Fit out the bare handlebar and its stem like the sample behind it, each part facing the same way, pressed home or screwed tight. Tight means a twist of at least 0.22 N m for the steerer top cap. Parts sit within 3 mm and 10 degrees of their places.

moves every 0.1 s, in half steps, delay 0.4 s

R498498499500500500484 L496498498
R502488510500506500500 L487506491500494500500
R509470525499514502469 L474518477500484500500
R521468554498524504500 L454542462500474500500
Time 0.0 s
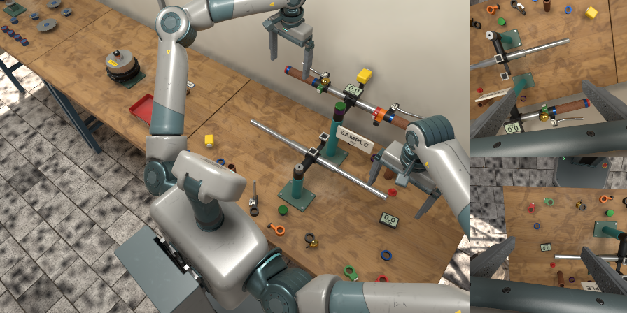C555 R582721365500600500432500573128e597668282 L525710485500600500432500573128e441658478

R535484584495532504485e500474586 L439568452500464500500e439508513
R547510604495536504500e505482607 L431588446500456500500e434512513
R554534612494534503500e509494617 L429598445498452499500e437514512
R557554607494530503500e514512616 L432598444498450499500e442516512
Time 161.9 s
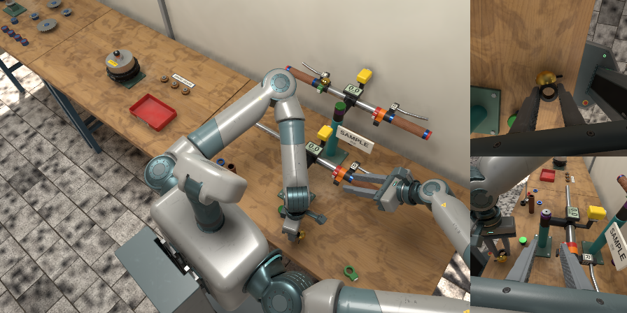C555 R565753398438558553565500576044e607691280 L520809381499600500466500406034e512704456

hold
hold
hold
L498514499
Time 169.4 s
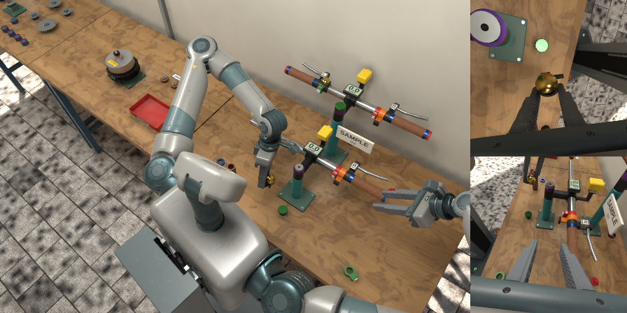C555 R584754381445569547565500576044e604699266 L495780423490597478462476411034e443699497

L453490620482508457500
L453492620483508455500
L456492624485508456500
L458494624486506454500
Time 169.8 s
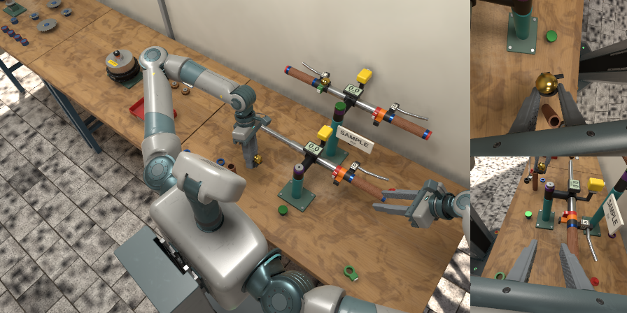C555 R584754381445569547565500576044e604699266 L487778442511593466452475416034e401711497

L460496628486506454500
L462500629487504452500
L471502629488504453500
L482504629489502456500
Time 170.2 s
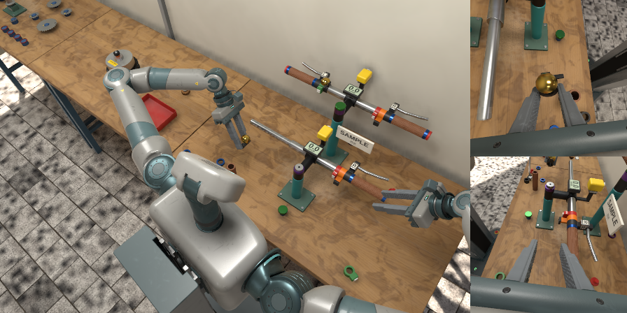C555 R584754381445569547565500576044e604699266 L480776463533583455443480421034e373721486

L509506604492502460500
L539506559493500467500
L556504514495500475500
L555500486498500483500
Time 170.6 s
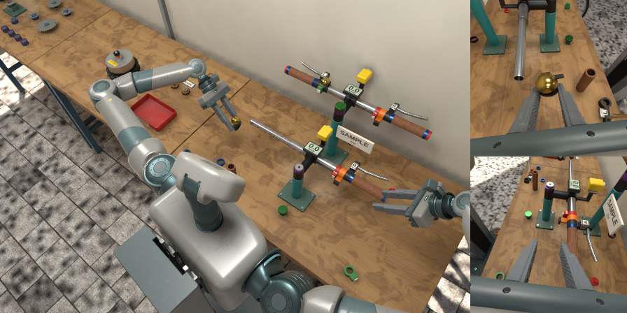C555 R584754381445569547565500576044e605699266 L474777485553567448437490423034e364725481

L538498479
hold
L506498492499500497500
hold
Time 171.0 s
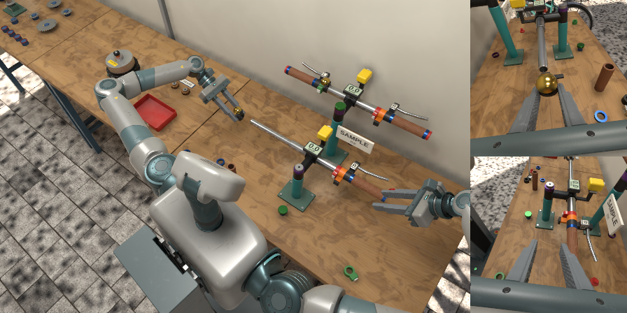C555 R584754382445569547565500576044e605699266 L482778492563555445435498424034e368726484

L499498497
hold
hold
hold
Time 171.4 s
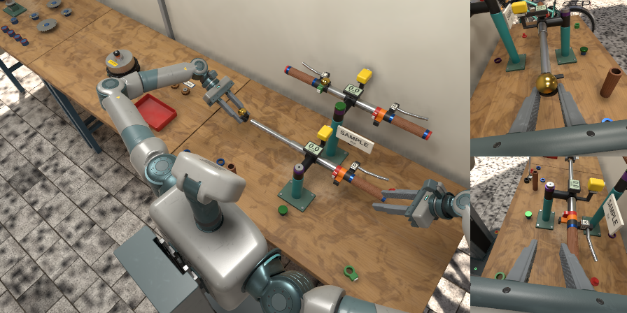C555 R584754381445569547565500576044e605699266 L484778490564553445435499424034e369726484

hold
L500498496
hold
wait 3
L508496489
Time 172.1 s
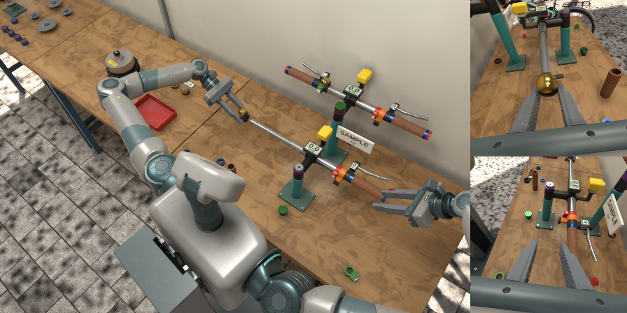C555 R584754381445569547565500576044e605699266 L484778490564553445435499424034e369726484

L516496482
L521496477
L519498481e511494508
L516498483
L512498486
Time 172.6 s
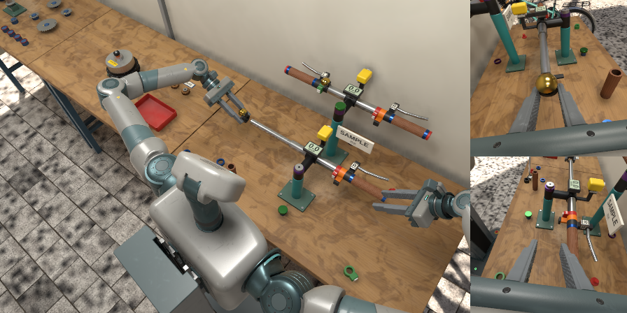C555 R584754381445569547565500576044e605699266 L485778489564553445435499424034e369726485

L512498486
L512498486
L512498486
hold
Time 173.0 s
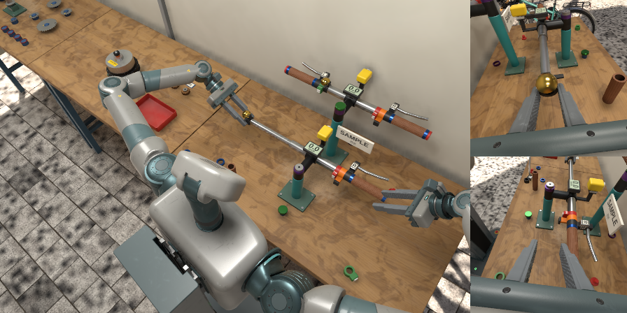C555 R584754381445569547565500576044e605699266 L488778486564553445435499424034e370725485

L512498486
hold
hold
L501498494
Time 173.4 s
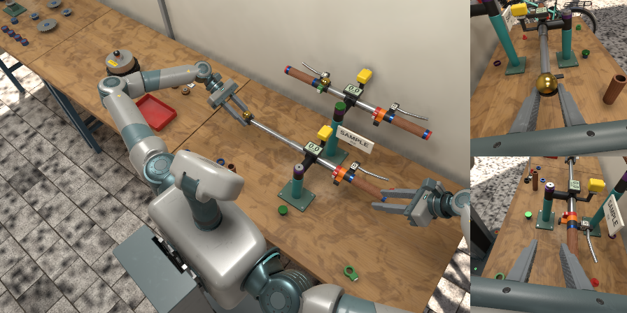C555 R583754382445569547565500576044e605699267 L488778486564554445436499423034e370725485

L492498503
L488498505497502494500
L486500509493500492500
L486502509490500488500
L488502505488500485500
L493502505486500484500
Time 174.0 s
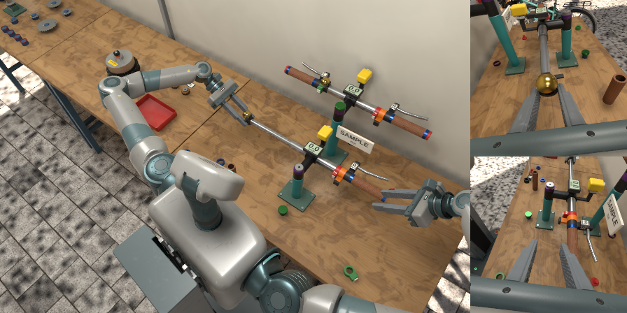C555 R584754381445569547565500576044e605699266 L488778486564553445435499424034e371725485

L495502502486500484500
L496502503489500487500
L497500501492500489500
hold
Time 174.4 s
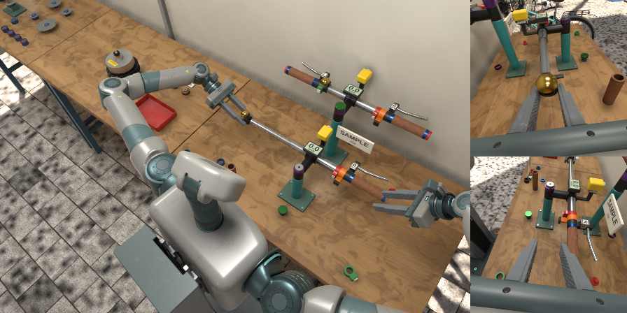C555 R584754381445569547565500576044e605699266 L486778488568545442435499424034e370727485

hold
hold
hold
L507498490498500499500
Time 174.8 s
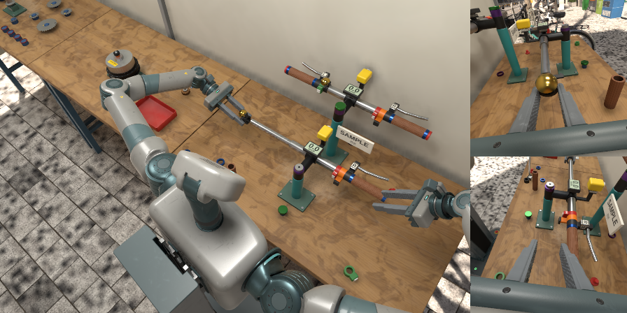C555 R584754381445569547565500576044e605699266 L486779489571536439435499424034e370728485

L516498483
L519498481
L516496482
L511492488
L506486492502500501500
